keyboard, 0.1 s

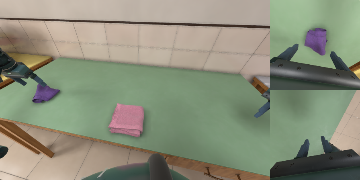R 457 310 206, 1 100 0, 35 -1 -94, 41. L -553 341 455, 4 96 28, -99 1 11, 110. Base. Camera 1274, 0 65 76, 100 0 0

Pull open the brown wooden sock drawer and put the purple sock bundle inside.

-
